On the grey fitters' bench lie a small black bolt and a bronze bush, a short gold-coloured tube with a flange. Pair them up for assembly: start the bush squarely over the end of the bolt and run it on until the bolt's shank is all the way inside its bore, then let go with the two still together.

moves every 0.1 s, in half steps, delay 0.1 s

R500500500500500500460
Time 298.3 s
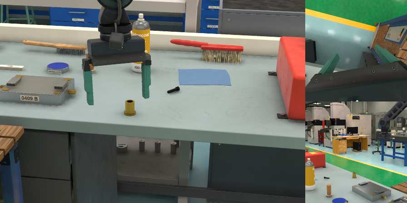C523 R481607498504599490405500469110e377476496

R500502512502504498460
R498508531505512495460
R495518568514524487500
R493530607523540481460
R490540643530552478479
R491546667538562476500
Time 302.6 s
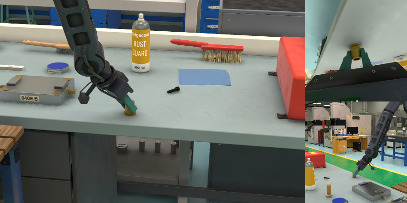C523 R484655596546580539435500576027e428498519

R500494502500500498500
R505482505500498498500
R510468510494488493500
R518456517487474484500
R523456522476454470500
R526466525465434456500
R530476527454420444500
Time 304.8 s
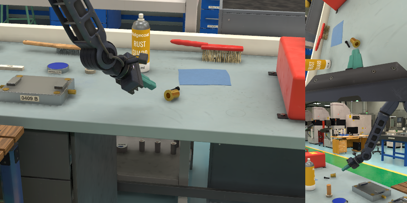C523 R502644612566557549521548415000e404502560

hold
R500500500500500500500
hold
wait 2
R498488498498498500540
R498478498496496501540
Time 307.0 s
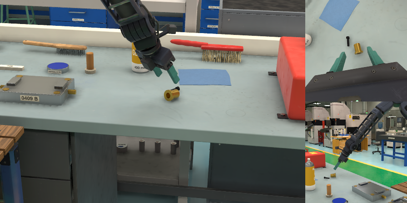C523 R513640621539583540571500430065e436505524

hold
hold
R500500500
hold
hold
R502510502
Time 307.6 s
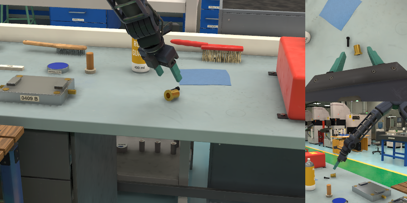C523 R514639622538584540573500432065e439507521

R505524505
R510550510
R515570515500500500483
R516578517
R518576517
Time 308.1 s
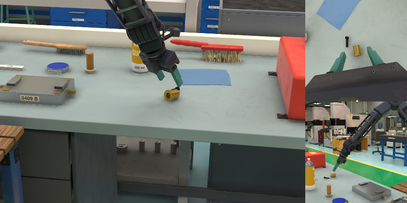C523 R516646623537584540573500432065e442511528

R513560514
R508542511
R506524507
hold
hold
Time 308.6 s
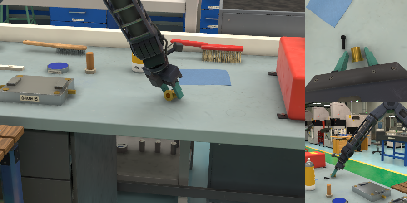C523 R518656625537584540573500432048e443515535

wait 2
R500500500500500500460
R500500500500500500460
R500500500500500500460
hold
R500498500500500500460
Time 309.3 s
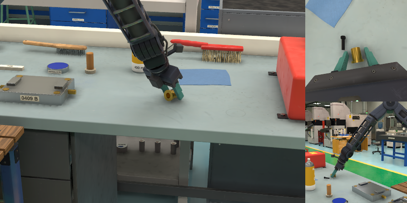C523 R518657626538584540573500432033e443516535

R500500500500500500473
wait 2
R498494500
R496484501
R490466500502506500500
R478446502500516500500
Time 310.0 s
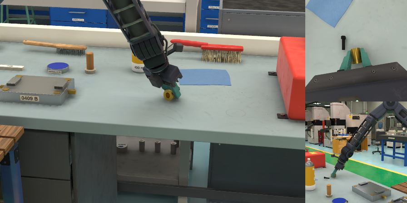C523 R518655625538584540573500431026e443515534

R466440503500526500500
R458448504500532500500
R460466502500530500500
R470486502500524500500
R480498500
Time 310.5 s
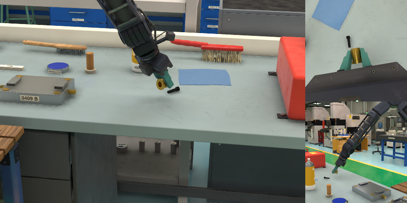C523 R511647626544584533560500420026e427506543

R490504500
hold
hold
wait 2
R500506510
R500514522498502502500
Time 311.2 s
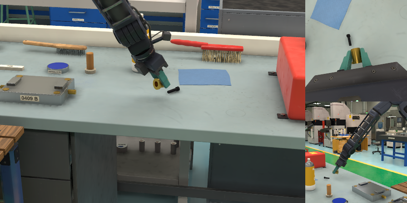C523 R510647626545584532558500418026e425506547

R501528536497502505500
R504540542495502505500
R505546536497502505500
R508542527
R505532515
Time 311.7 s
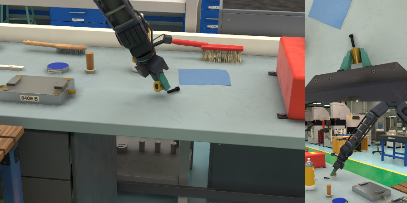C523 R510653632543585529557500418026e430512551

R504520509
hold
hold
R500502500
hold
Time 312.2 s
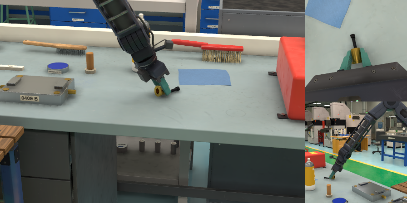C523 R511657634543586529556500417026e430514553

hold
R500502500500500500511
hold
hold
hold
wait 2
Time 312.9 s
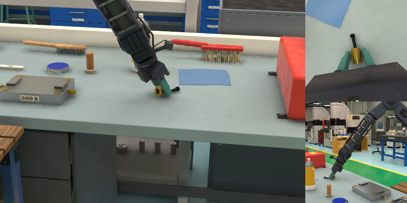C523 R511657634543586529556500417037e430514553

R500494500
R500484498498500500500e503494485
R500472500495500505507e522494459
R502460500491500514500e549502427
R504454501483500526500e575516407
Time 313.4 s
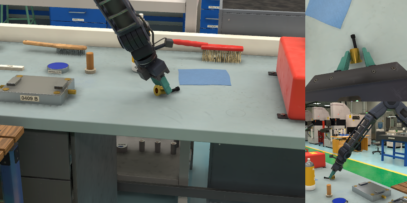C523 R511654634541587527556499417043e433513549

R507452505475500540500e595540405
R507454507471500547500e597556425
R506460507473500546500
R503470504479500537500
R500482502
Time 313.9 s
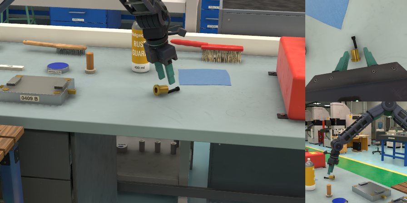C523 R512646635518598512556499417044e448521536

hold
R500498502497498505500
R500498500
hold
hold
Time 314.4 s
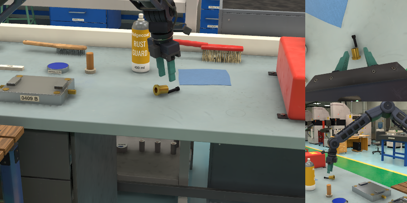C523 R512645635513599509557500418044e450523536

R515504511502500498500
R531514522503500495500
R552530536506498491500
R564548542508496488500
R557558540
R543562530507498493500
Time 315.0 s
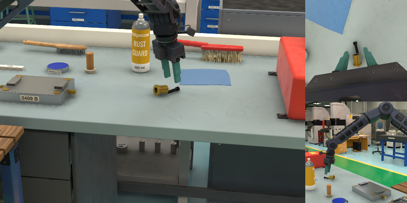C523 R519650640517598512558500418044e454530540

R524552516
R512538508
hold
hold
hold
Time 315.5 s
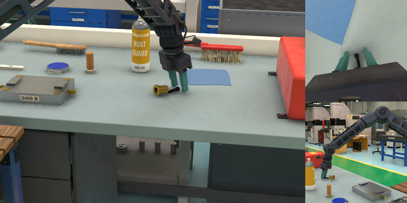C523 R524658642519597514558500418044e457535543

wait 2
R500500500500500500460
R500500500500500500460
R500500500500500500460
hold
R500500500500500500466
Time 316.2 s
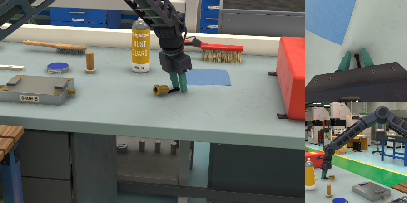C523 R524658642520597514558500418015e457535543

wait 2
R498500500497500505500
R498500502494502509500
R498500502489506516500
R497502505484510524500
R499500504484510524500
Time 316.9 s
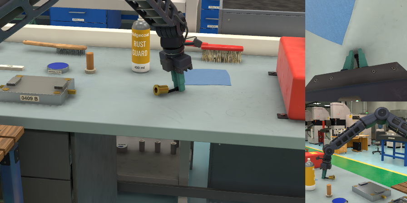C523 R523658643515598511557500418014e459539544

R497502505486508521500
hold
hold
hold
R500498500
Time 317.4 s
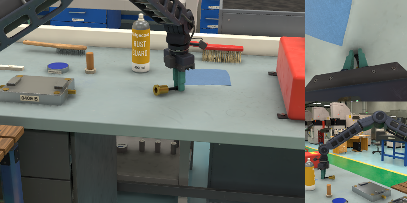C523 R523659643505600503553500415014e461544547

hold
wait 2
R493500495498500502500
R485500489497502505500
R471498479495502507500
R460496473494500509500
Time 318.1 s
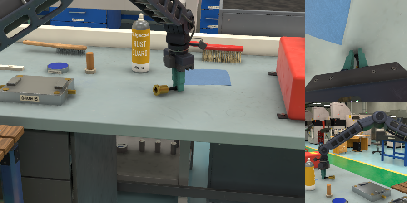C523 R521659642503600502553500415014e461543546

R458494474495500507500
R461496477
R472494483
R482496489
hold
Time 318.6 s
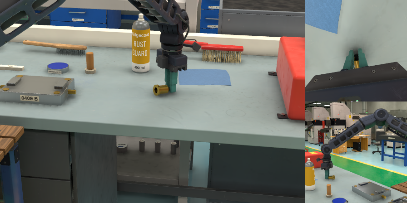C523 R515658638500600500553500415014e459539543

hold
hold
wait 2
R500500500500500500520
hold
hold
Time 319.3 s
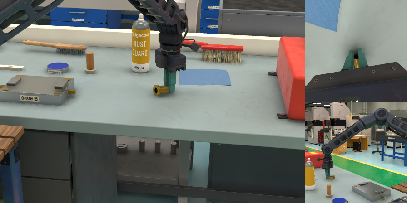C523 R514658638500600500553500415014e459539543

hold
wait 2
R500494500
R502486502
R505466503503500493500
R509438506509500486500
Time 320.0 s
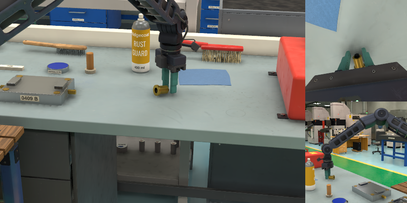C523 R515657638500600500553500415034e459538543

R509408506516500476500
R509382506524500467500
R505382503523500465500
R502396502522500469500
R500428502516500476500
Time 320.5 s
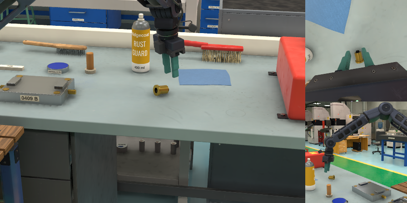C523 R516639639517598511553501415034e449522536

R500458500
hold
hold
hold
hold
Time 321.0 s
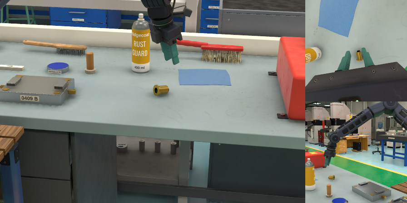C523 R516632639524596516553501415034e445517535

hold
hold
hold
hold
hold
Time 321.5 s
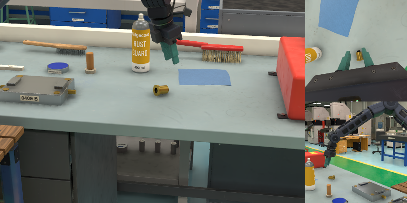C523 R516632639524596516553501415034e445517535

hold
hold
hold
hold
hold
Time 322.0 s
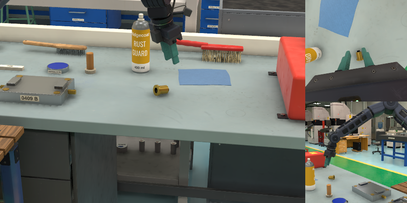C523 R516632639524596516553501415034e445517535

done
